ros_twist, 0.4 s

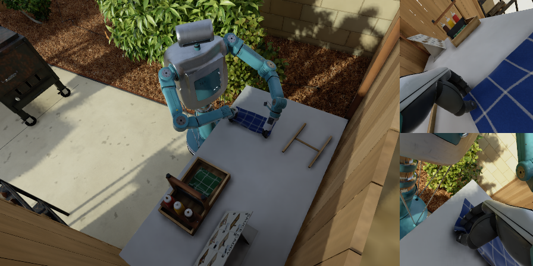R 358 29 18, 0 0 -100, -38 92 0, 21, tips 15 29 124, 24 66 126, 7 64 125. L 590 123 18, 0 0 -100, -39 92 0, 22, tips 15 -28 124, 21 -65 126, 4 -66 126. Base. Camera 1195 -572 1330, -55 22 -81, 55 82 -15

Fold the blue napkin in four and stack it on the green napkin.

right_twist: {linear: {x: 0.020, y: -0.047, z: 0.012}, angular: {x: 0.00, y: 0.00, z: 0.00}}
right_gripper: {position: 0.031}
right_thumb: {thumb_x: -0.002, thumb_y: 0.001, thumb_z: 0.002}
right_index: {index_x: 0.000, index_y: 0.000, index_z: 0.000}
right_middle: {middle_x: -0.002, middle_y: 0.001, middle_z: 0.002}
left_twist: {linear: {x: 0.019, y: -0.047, z: 0.013}, angular: {x: 0.00, y: 0.00, z: 0.00}}
left_gripper: {position: 0.031}
left_thumb: {thumb_x: 0.000, thumb_y: -0.002, thumb_z: -0.001}
left_index: {index_x: 0.001, index_y: -0.002, index_z: -0.002}
left_middle: {middle_x: -0.001, middle_y: -0.005, middle_z: -0.002}
cmd_vel: {linear: {x: 0.000, y: 0.000}, angular: {z: 0.000}}
